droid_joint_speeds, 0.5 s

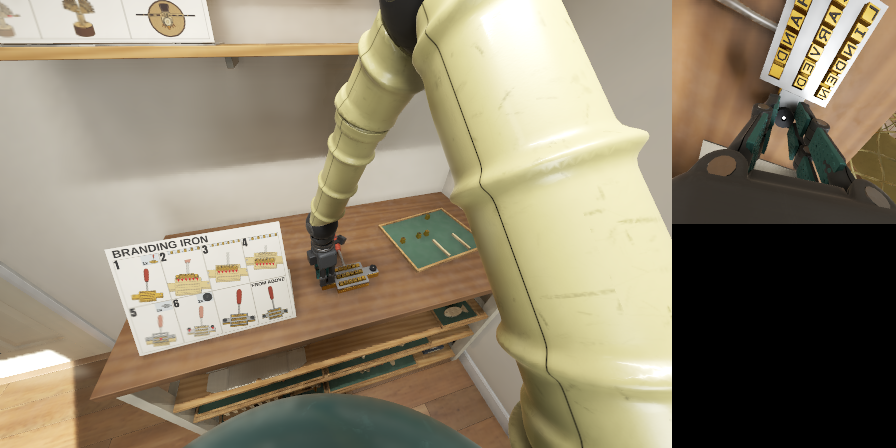R joints 139 -15 25 114 -15 -24 105, 595 76 50, 0 -1 -100, -88 -47 0, 22. Torso joints 655. Base. Camera 135 6 663, 77 6 -64, 7 -100 0

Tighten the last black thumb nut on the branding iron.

[0.00, 0.01, 0.00, 0.00, -0.01, 0.00, 0.40, 0.67, -0.002, 0.000, 0.000, 0.002]
